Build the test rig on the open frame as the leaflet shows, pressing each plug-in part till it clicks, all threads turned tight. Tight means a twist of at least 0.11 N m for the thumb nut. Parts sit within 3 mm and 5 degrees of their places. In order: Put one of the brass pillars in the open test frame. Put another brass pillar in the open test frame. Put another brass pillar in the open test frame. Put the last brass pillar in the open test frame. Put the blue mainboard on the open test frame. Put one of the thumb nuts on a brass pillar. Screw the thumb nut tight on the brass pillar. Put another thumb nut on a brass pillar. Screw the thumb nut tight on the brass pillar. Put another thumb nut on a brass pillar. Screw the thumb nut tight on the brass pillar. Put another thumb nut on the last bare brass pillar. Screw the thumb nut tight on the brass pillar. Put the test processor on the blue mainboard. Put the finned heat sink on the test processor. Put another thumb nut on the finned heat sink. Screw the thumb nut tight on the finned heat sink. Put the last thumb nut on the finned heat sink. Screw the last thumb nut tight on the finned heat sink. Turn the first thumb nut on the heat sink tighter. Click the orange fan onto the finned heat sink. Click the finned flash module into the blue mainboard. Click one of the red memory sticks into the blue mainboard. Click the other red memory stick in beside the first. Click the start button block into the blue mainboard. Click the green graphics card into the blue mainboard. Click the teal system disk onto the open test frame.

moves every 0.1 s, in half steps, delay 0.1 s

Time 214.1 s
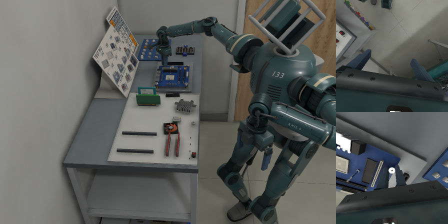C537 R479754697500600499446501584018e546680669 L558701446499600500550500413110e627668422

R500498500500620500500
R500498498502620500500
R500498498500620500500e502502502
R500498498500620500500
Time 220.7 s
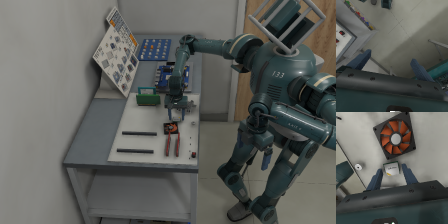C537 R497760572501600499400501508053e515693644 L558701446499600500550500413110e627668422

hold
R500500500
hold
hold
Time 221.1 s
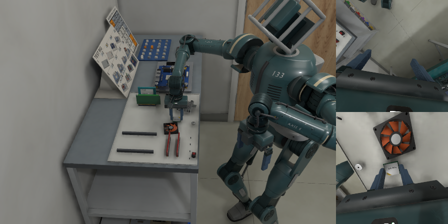C537 R497760571501600499400501508039e515693644 L558701446499600500550500413110e627668422

hold
R500490500500500500492
R500474502500502500500
R499450514500508500500
R495432528500514500500
R493426550500526500500
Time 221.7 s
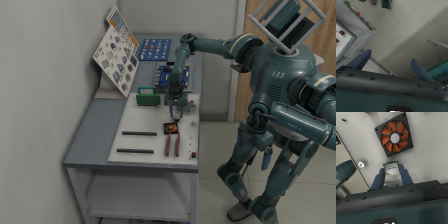C537 R497754573500600499401501510039e516691645 L558701446499600500550500413110e627668422

R492434575502536500500
R491454599502548500500
R488474617500558500500
R489490625500562500500
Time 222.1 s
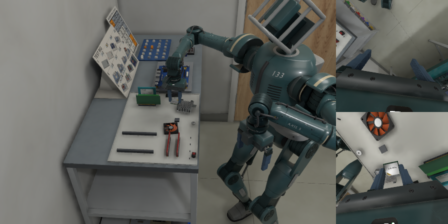C537 R495741588500600500406500535039e526685656 L558701446499600500550500413110e627668422

R487498629502562500500
R487500629502564500500e582478544
R487500629500564500500e578484534
R487500627500564500500
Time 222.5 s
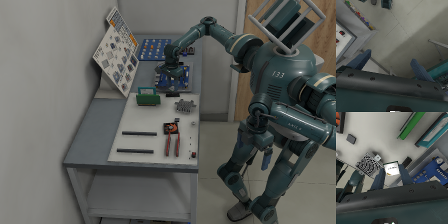C537 R493740611500600500428500569039e545678668 L558701446499600500550500413110e627668422

R487500629502562500500
R489500625502562500500
R488500621502560500500
R490500605500552500500e522498505
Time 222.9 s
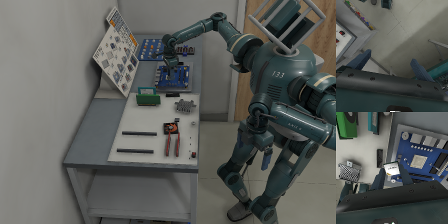C537 R490740641500600499473501596039e558675672 L558701446499600500550500413110e627668422

R490502583500540500500e514504503
R493506558502528500500
R496516536502518500500
R497534518
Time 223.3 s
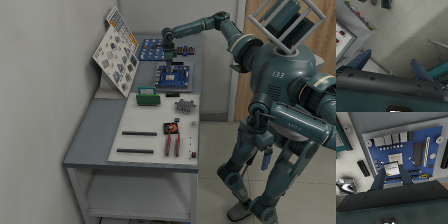C537 R488741660500600499504501600039e561675673 L558701446499600500550500413110e627668422

R500548506500502500500
R500544500
R500530500
R500516500
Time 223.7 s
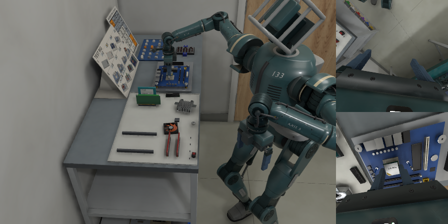C537 R488749662500600499508501600039e559675673 L558701446499600500550500413110e627668422

R500506498
R500502498
hold
hold
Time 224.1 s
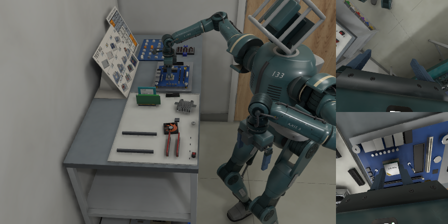C537 R488751662500600499508501600039e559675672 L558701446499600500550500413110e627668422

R502504500
R502508500500502502500
R502508500
R500508500
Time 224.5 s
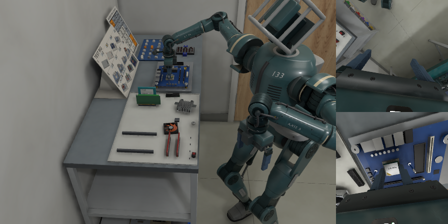C537 R488752662500600499508501600039e559675672 L558701446499600500550500413110e627668422

hold
R500502500
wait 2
R500502500
hold
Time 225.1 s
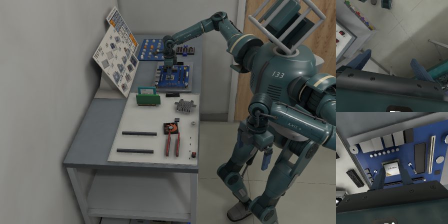C537 R488753662499600499509501600039e559675672 L558701446499600500550500413110e627668422

R500504500500498498500
R500504500
R500504500500500500500
R500504500
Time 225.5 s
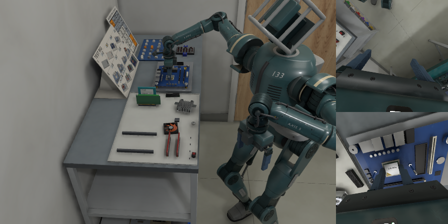C537 R488754662500600499508501600039e558675672 L558701446499600500550500413110e627668422

hold
hold
R500502500500500500512
hold
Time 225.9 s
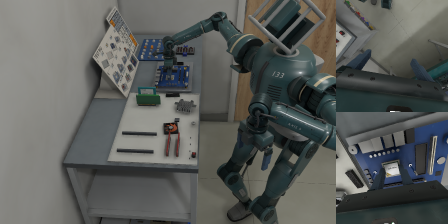C537 R488754662500600499508501600040e558675672 L558701446499600500550500413110e627668422

hold
hold
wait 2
R500488500
R500474500
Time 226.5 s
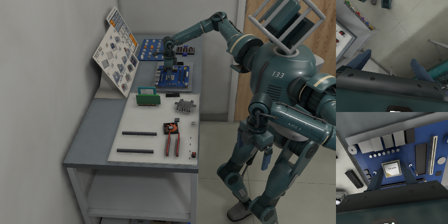C537 R488754662500600499508501600051e558675672 L558701446499600500550500413110e627668422

R500454500e512502503
R500440498
R500446498
R500462498500500500535
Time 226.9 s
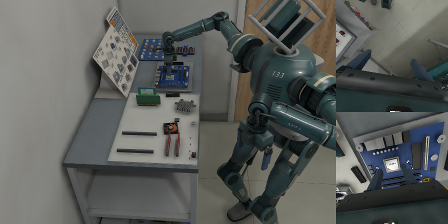C537 R488747662500600499508501600051e561675673 L558701446499600500550500413110e627668422

R503482488
R509494474500502500500
R515500451500506498500
R520500431500506500500
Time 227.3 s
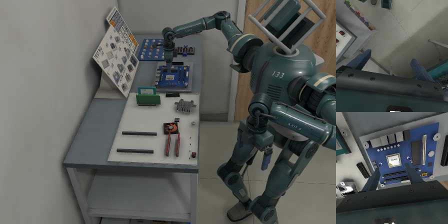C537 R489740659500600499508501600073e562674673 L558701446499600500550500413110e627668422

R529500406500508500500e500502500
R536500390500510500500e492506498
R538500378500510500500e480508497
R537500374500510498500e462506492
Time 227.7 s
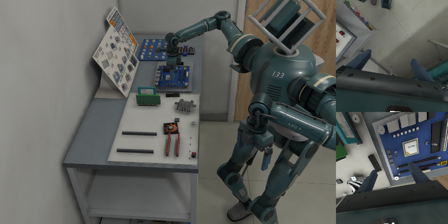C537 R495740641500600500515501599086e562674673 L558701446499600500550500413110e627668422

R539500374498510498500e451512489
R540502376498512498500e439520483
R536502386500510500500
R531506400500510500500
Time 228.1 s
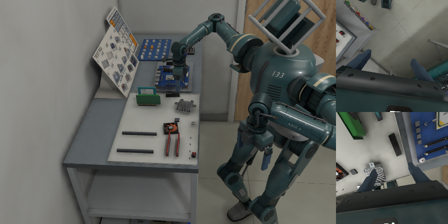C537 R502740617500600500521500598086e552677671 L558701446499600500550500413110e627668422

R524520425
R517532445498504498500
R510534469
R505528486498502500500
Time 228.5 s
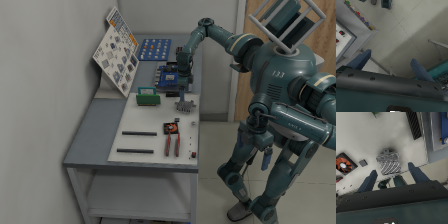C537 R508744597501600500526500596086e539680665 L558701446499600500550500413110e627668422

R502516496
R500508500
hold
hold
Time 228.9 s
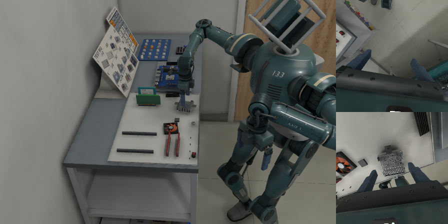C537 R509748595501600499527501596086e537681664 L558701446499600500550500413110e627668422

R500500500
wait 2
R500508500
R500518500502500500500
R500534500
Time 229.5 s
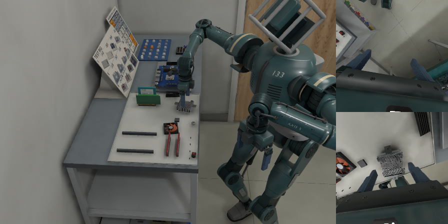C537 R509749595501600499527500596086e537681664 L558701446499600500550500413110e627668422

R500544500
R502540502
R500526500
R500514500
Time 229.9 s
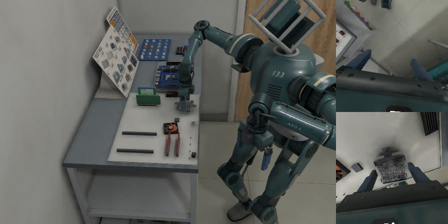C537 R509757595501600500528500596086e535682663 L558701446499600500550500413110e627668422

hold
hold
R500500500500500502460
R500500500500500502460
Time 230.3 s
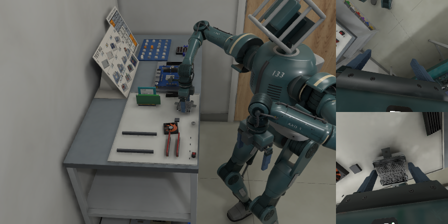C537 R509758595501600500528500596086e535683663 L558701446499600500550500413110e627668422

R500500500500500500460
R500500500500500500460
R500500500500500500490
R500500500500500500490
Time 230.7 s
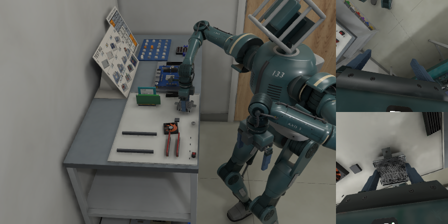C537 R509758595500600500527500596069e535683663 L558701446499600500550500413110e627668422

R500500500500500500490
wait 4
R500490500
R500476502500502500500
R495450510500508500500
R491430524500516500500
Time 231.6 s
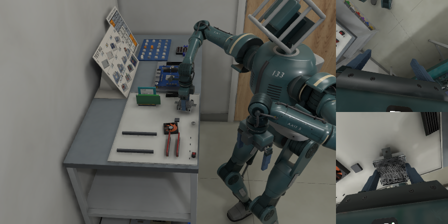C537 R509756596500600500528500596069e535682663 L558701446499600500550500413110e627668422

R484420547500528500500
R480424567500538500500
R471442590500552500500e572484530
R466464606500562500500e571490526
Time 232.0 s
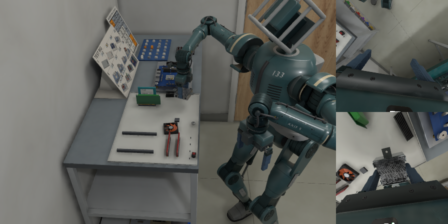C537 R506741605500600500546500589069e545678668 L558701446499600500550500413110e627668422

R464482616500568500500
R462494620502572500500
R462500622502572500500
R462500620502570500500
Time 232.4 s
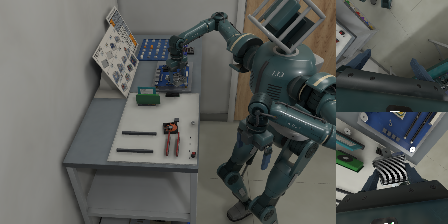C537 R499736629500600499582500557069e559675672 L558701446499600500550500413110e627668422

R466500612502566500500e516498503
R469500602502558502500e508502502
R474498581502548502500e498506500
R479498563502536500500
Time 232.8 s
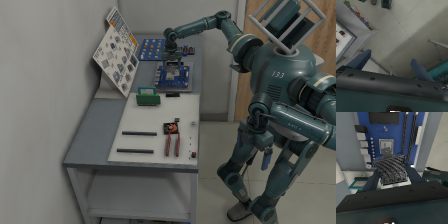C537 R492737650501600499599499517069e563674673 L558701446499600500550500413110e627668422

R486500537500522500500
R493504518500512500500
R498518506
R500532502
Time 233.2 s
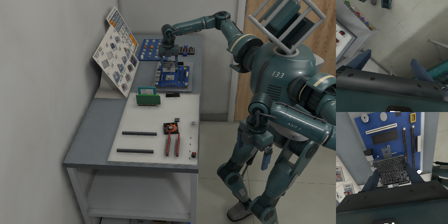C537 R488737662500600499600500492069e562674673 L558701446499600500550500413110e627668422

R500532500
R500526500
R500514500
R500506500
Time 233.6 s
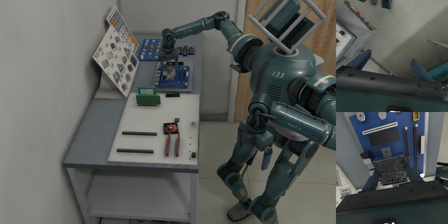C537 R488743662500600500600500492069e561674673 L558701446499600500550500413110e627668422

hold
hold
hold
R500502498
R500506498
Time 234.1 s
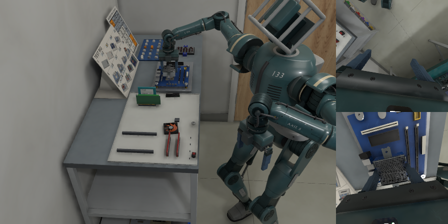C537 R488744662500600500600500492069e560674673 L558701446499600500550500413110e627668422

R502508498
R502508500
R500508500500502502500
R500506500
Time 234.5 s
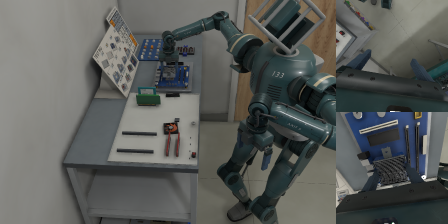C537 R488746662500600500600500492069e560674673 L558701446499600500550500413110e627668422

R500506500
R500506500
hold
hold
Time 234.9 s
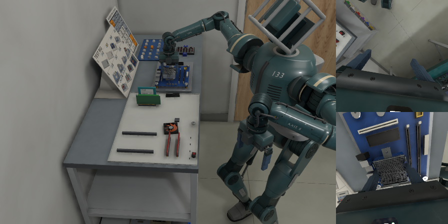C537 R488748662499600499600500491069e560674673 L558701446499600500550500413110e627668422

hold
R500502500
R500506500
R500506500
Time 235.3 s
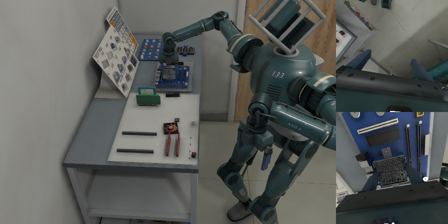C537 R488748662500600500600500491069e560674673 L558701446499600500550500413110e627668422

R500506500
R500504500
R500502500
R500502500
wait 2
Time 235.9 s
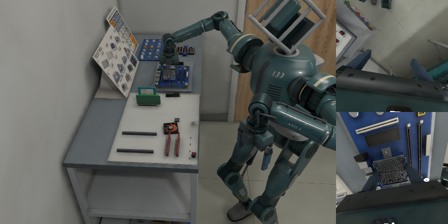C537 R488750662500600499600500491069e560674673 L558701446499600500550500413110e627668422

R500502500500500500512
hold
R500502500
hold
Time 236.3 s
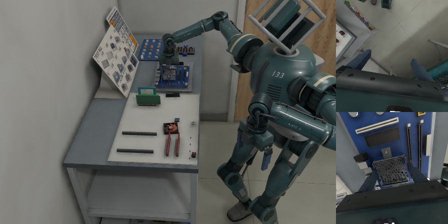C537 R488750662500600499600500491081e560675673 L558701446499600500550500413110e627668422

hold
hold
R500488500
R500474500
R500460498500498500500
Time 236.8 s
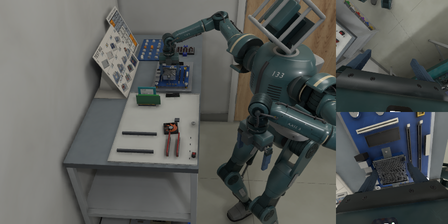C537 R488748662500600499600500491081e560674673 L558701446499600500550500413110e627668422

R502456494500496500460e506502502
R507466480500490500460e506504502
R512482461500482500460
R519496437500468498462
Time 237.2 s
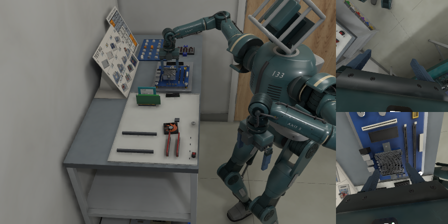C537 R489741659500600500600500497067e562674673 L558701446499600500550500413110e627668422

R526500417500456498500
R532500394500446500500
R536500380500440500500e482510497
R537500374498436500500
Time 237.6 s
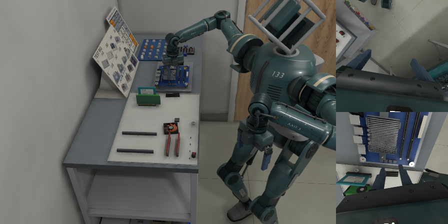C537 R495740640500600500595500530033e562673673 L558701446499600500550500413110e627668422

R537500374498436498500
R537500372498436498500
R537500372500436498500
R537500372498436500500
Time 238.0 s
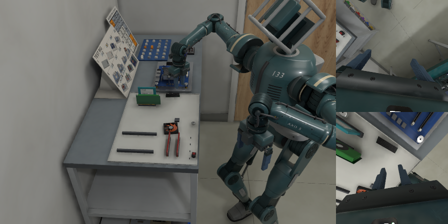C537 R502740616500600500575500566033e552676671 L558701446499600500550500413110e627668422

R539500372498436500500
R539500372498436498500
R537502374500436498500
R534512384500442500500e399534409
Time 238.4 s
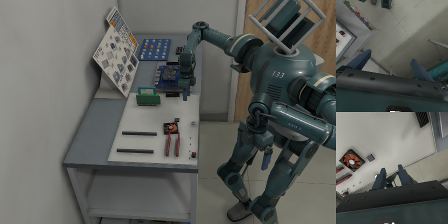C537 R511740586501600500530500595033e532683661 L558701446499600500550500413110e627668422

R531524398498448500500
R524542423498460500500
R517558445498472498500
R510552469500484498500
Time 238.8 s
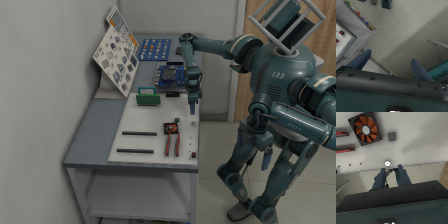C537 R517747566500600500496500600033e514690643 L558701446499600500550500413110e627669422

R505536486500492500500
R502518496
R500508500
hold
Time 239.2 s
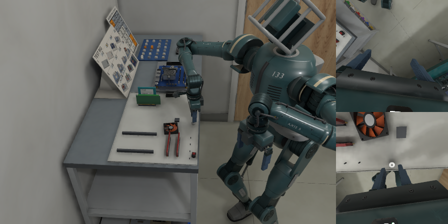C537 R518754563501600500490500599033e511694638 L558701446499600500550500413110e627669422

hold
hold
R498506500e502492500 Le502492500
R498514500
R500524500498500500500
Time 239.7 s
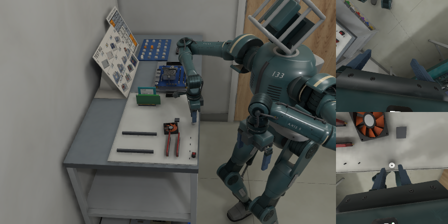C537 R518754563501600500490500600033e511694638 L558701446499600500550500413110e627668422

R500532500
R500526500
R500518500
R500510500
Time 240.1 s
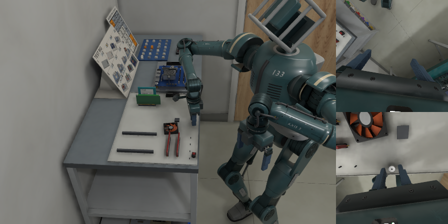C537 R517759563501600499490501600033e512695638 L558701446499600500550500413110e627668422

hold
R500502500
R500500500500500500466
hold
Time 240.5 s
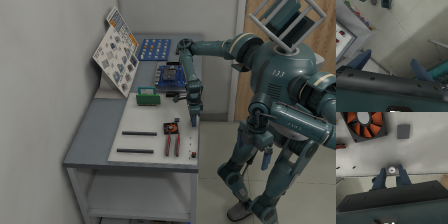C537 R517761563501600499490501600033e512696638 L558701446499600500550500413110e627668422

hold
hold
hold
hold
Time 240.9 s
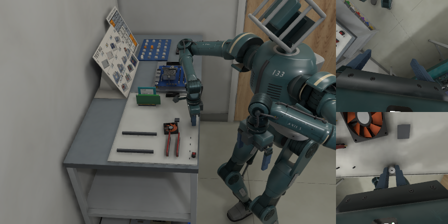C537 R517761563501600499490501600018e512696638 L558701446499600500550500413110e627668422

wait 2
R500488500
R498470504500498500500
R493444516500488500500
R488422533500474500500
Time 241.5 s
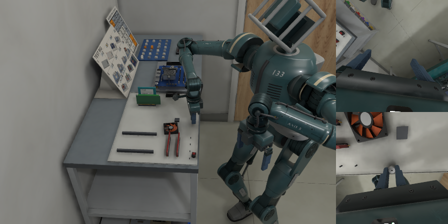C537 R517757564501600499489501599018e512694638 L558701446499600500550500413110e627668422

R477412559502454500500
R468416584502438500500
R463438600500424500500
R462462610500416500500
